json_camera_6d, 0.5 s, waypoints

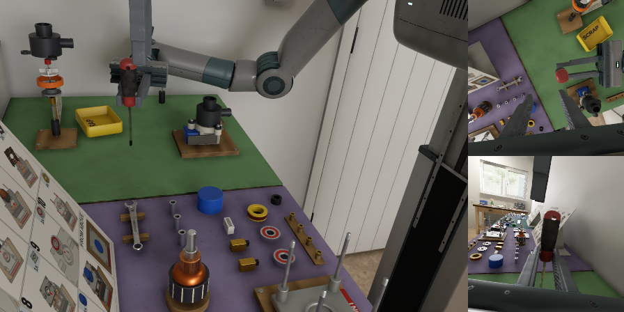R -218 -118 854, 4 57 -82, -99 -7 -10, 26. L -169 -190 756, -8 87 48, -4 -48 87, 56. Base. Camera 484, 10 -87 -48
{"right": {"position": [-0.218, -0.118, 0.854], "rotation": [0.115, -0.820, -0.561, -0.993, -0.073, -0.097], "gripper": 0.026}, "left": {"position": [-0.169, -0.190, 0.756], "rotation": [-0.996, -0.051, -0.073, -0.040, -0.484, 0.874], "gripper": 0.056}, "base": [0.000, 0.000, 0.000]}

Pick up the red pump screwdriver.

{"right": {"position": [-0.217, -0.108, 0.841], "rotation": [0.095, -0.870, -0.484, -0.995, -0.063, -0.082], "gripper": 0.000}, "left": {"position": [-0.207, -0.206, 0.788], "rotation": [-0.995, -0.063, -0.079, -0.039, -0.485, 0.874], "gripper": 0.056}, "base": [0.000, 0.000, 0.000]}
